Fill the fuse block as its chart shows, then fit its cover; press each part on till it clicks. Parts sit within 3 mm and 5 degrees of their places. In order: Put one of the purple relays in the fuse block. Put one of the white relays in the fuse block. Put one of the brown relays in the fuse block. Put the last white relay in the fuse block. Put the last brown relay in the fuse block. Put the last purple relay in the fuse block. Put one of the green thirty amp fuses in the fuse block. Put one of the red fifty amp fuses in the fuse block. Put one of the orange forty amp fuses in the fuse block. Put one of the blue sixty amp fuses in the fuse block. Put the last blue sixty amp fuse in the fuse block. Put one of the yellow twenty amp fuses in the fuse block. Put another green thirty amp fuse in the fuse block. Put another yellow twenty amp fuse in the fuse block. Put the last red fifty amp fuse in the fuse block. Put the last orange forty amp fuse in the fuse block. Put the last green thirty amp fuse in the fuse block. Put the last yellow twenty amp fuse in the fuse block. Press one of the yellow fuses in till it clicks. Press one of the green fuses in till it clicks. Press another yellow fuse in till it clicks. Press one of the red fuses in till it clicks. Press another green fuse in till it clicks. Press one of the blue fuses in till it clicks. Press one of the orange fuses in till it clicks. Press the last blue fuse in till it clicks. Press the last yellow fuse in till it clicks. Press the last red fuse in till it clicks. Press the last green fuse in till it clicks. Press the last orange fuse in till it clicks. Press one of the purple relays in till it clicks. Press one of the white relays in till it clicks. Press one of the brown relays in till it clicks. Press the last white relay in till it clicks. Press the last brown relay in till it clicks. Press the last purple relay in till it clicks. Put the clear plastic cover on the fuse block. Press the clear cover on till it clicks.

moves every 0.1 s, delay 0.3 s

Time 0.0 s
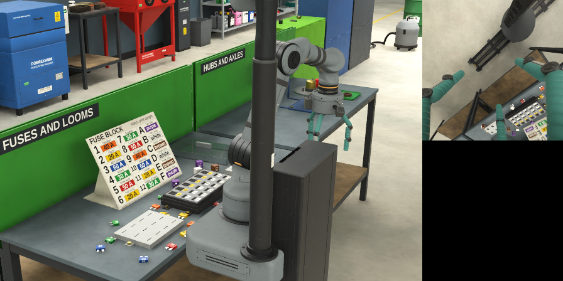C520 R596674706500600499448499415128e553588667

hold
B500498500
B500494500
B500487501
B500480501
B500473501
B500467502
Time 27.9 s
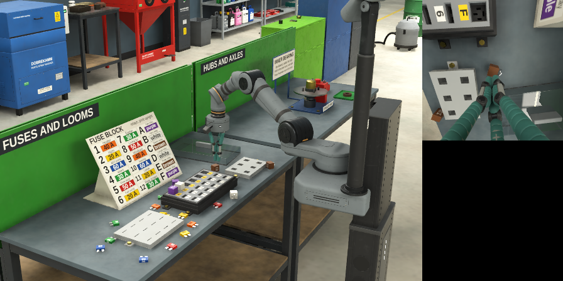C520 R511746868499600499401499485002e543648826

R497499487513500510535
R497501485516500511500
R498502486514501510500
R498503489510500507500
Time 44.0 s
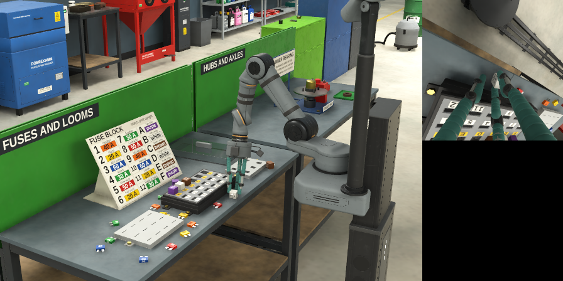C520 R527752800491595471567484427032e551627809

R490481505479539481500
R486484504479539478500
R483486505480539476500
R481488506480538475500
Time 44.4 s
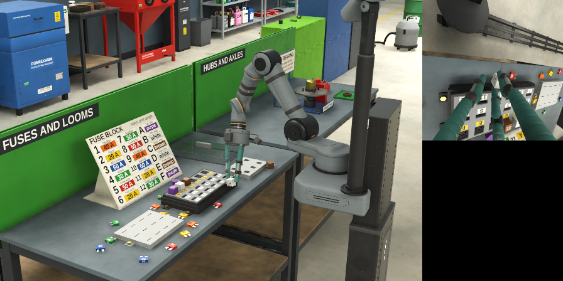C520 R526740801492590456529460413032e556625812

R480490506480538474500
R479493507481537473500
R477495507481536472500
R476496507480535472500
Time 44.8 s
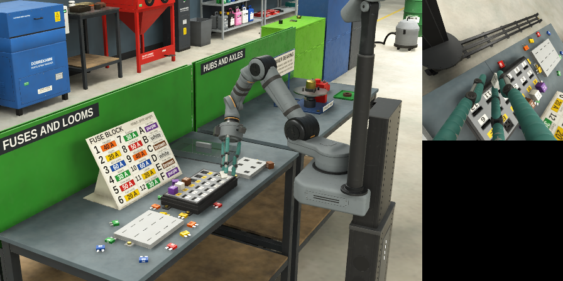C520 R519734803491577436464438430032e553633822

R475497508480534472500
R475497509479534471500
R475498510478533471500
R474499511477531471500
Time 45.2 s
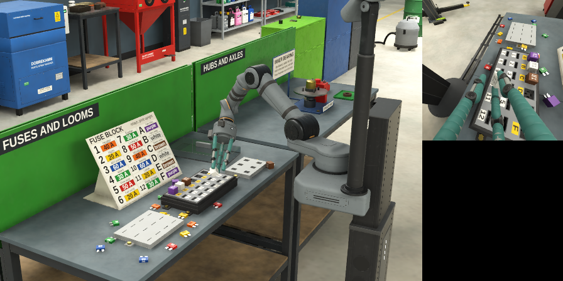C520 R509731806483562423414453481032e549645831

R474500512475529472500
R474502512474527473500
R474504513475524476500
R477509511482517483500
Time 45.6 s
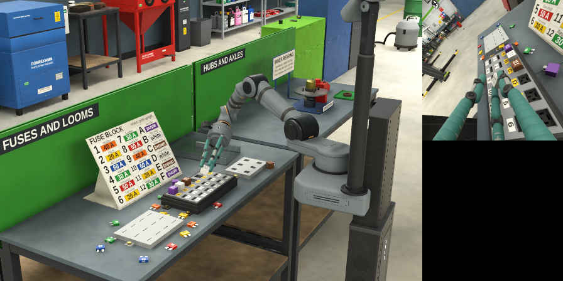C520 R498730811468546417406498535032e548656838

R483514508490510490500
R491510505496505496500
R497504502
hold
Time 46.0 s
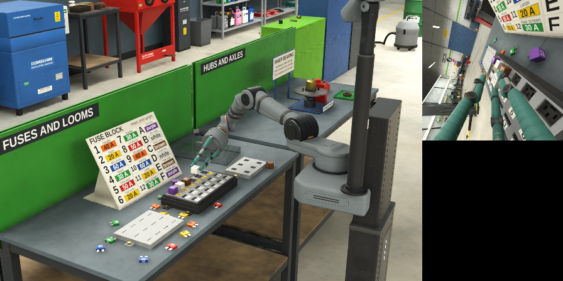C520 R488733816454531417429544555032e547670842

hold
R500506499501499502500
R501511499502499503500
R501512499
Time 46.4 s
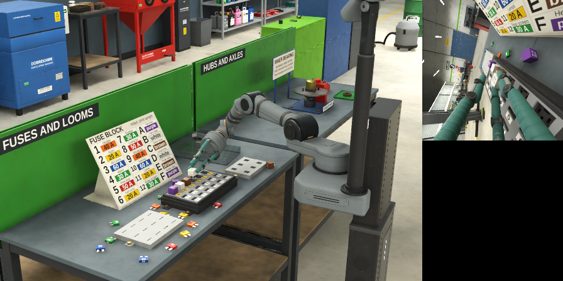C520 R485735817451529418434549557032e546674842

R501510500
R500509500
R500508500
R500505500
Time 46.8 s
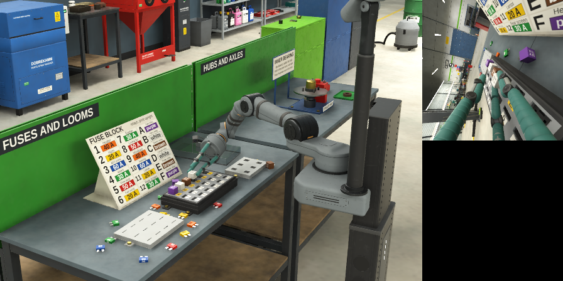C520 R486739817451529418432546557032e546677842

hold
hold
R500503500501500500510
R500503500501500500507
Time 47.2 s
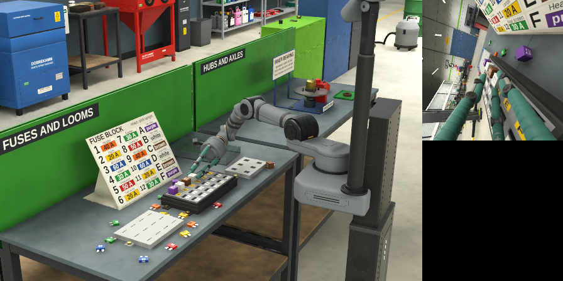C520 R486741817451529418432546557032e546680843

hold
hold
R500496500
R500490500
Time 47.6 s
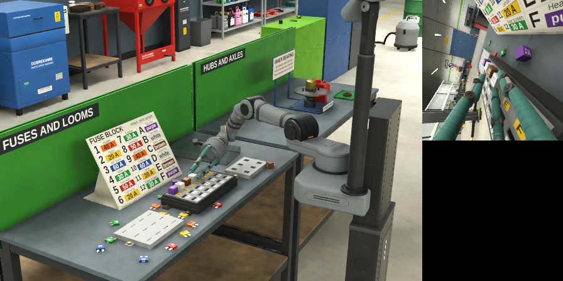C520 R486742817451529418432545557039e546680843

R500485500
R500482500
R514484508502500497500
R537489522506501491500
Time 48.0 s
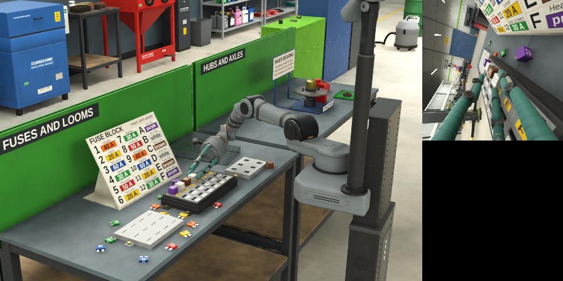C520 R485740817451529418432545557039e546678842

R553493534510503486460
R558496537514504481500
R556499534517505478500
R555500534518507477500
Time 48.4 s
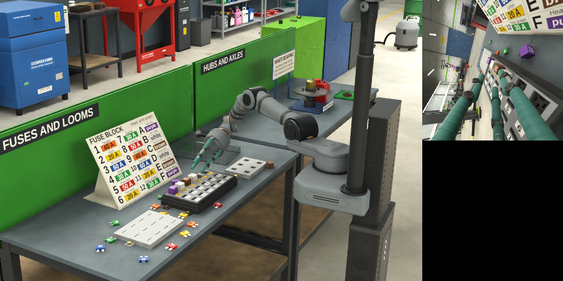C520 R492734821452536420435547560039e551667844

R556501535518508478500
R557501536518508479500
R557502536519509479500
R556503535520510480500
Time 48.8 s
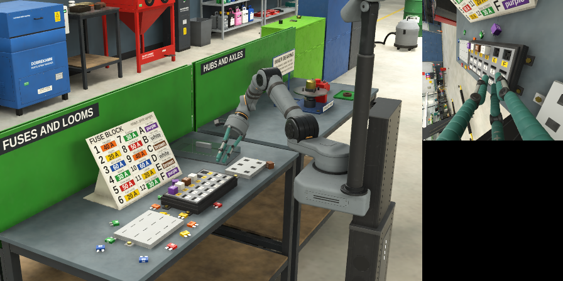C520 R516733836460566436456547576015e564646842

R556504535521510481500
R556505536521511482500
R555510536520511483500
R553517535518510486500
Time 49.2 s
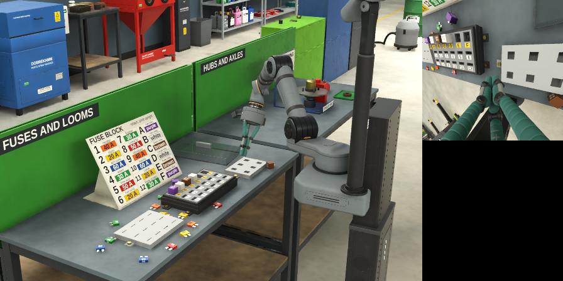C520 R541734851476590463480533592002e573632833

R542523528514507490500
R526526517508504494500
R512521508504501497500
R504511503
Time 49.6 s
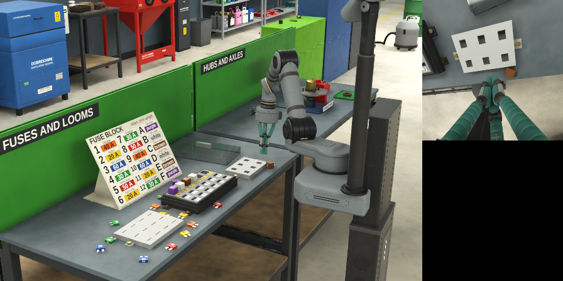C520 R564738866495600493500507600002e577627827

hold
hold
hold
R498504503500501499500
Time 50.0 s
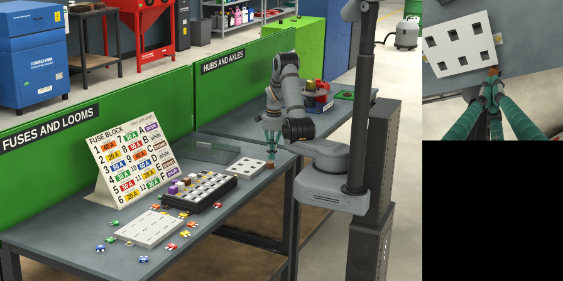C520 R572746871500600500503500600002e578630830

R497508506
R497511505499500499500
R498511504
R499509502
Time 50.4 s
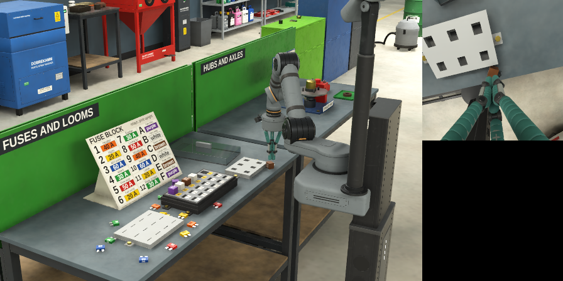C520 R571747871500600500504500600002e577631830

R500505501501499500500
R500503500501496500500
R500503500500492500500
R500504499499484500500
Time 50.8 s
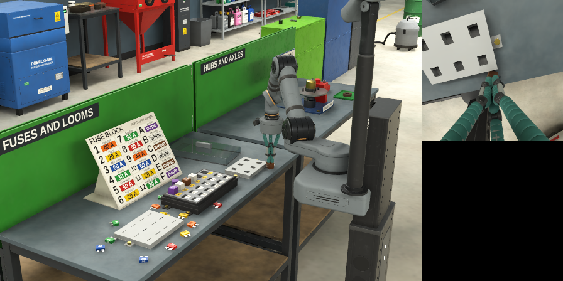C520 R571751873501600499504501600002e576634833

R501504499500476500500
R501503498500466500500
R501503497500459499500
R501503498500454499500
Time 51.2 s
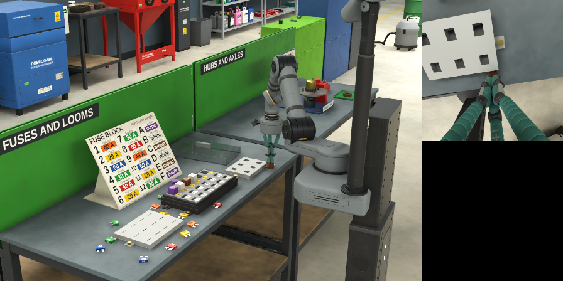C520 R570751873501600500491500600002e576634833

R500503497500452500500
R500503497500452500500
R501503497500452499500
R501503497500451499500
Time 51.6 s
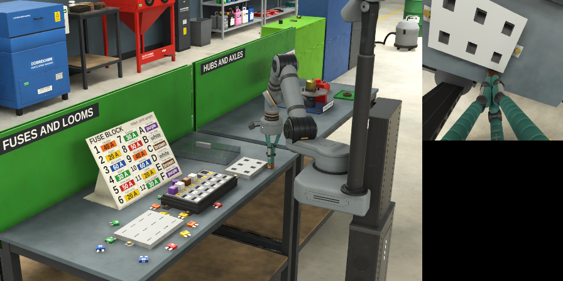C520 R571751872501600501439500579002e577632834

R501503496499451500500
R501503496499453500500
R501503497500456500500
R501503497500463500500
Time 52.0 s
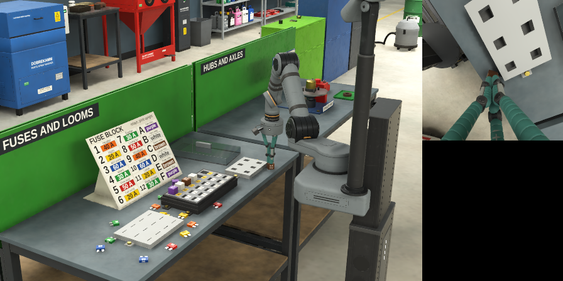C520 R571751871501600502402500519002e578631834

R501503497500470499500
R500503498500479499500
R501503499500488500500
R501499499500494500500
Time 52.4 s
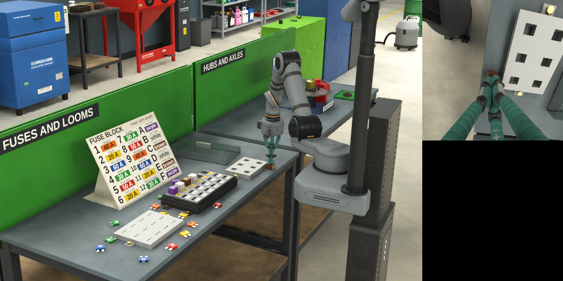C520 R571751869499600501409500458002e580630835

R501495499500498501539
R502492496503503507500
R505491494506507512500
R508493494506509513500
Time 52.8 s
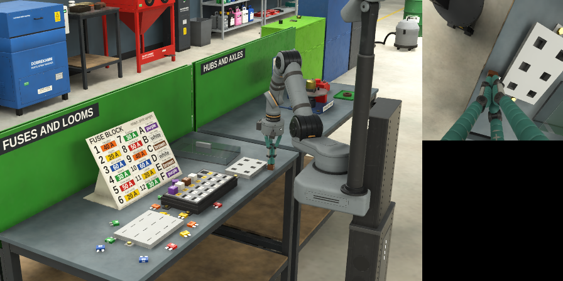C520 R571751869499600501420500440002e581629834

R507497495505508511500
R506500496504506510500
R505500496504506509500e510499494
R503499498e502500494
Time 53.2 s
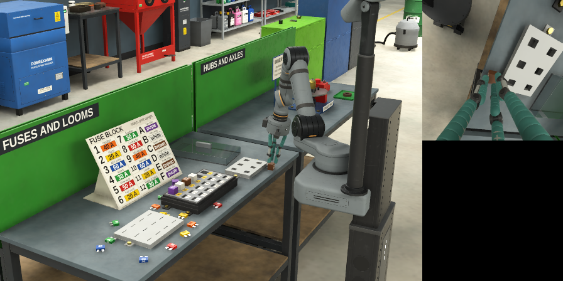C520 R572747867486599509416493446023e588624831

R500499498502501501500e500500497
hold
R501501501
hold
